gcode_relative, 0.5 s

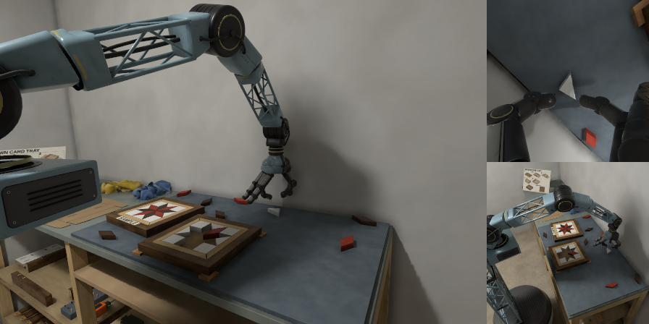R 852 -268 83, 0 2 -100, -63 77 1, 37, tips 0 -32 158, 30 123 158, 0 29 160, -30 122 159. Base. Camera -181 -535 420, 92 36 -17, 36 -93 -4

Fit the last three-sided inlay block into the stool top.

G91 G1 X7.1 Y1.7 Z-21.2 A0.7 B1.5 C11.0 S37.7
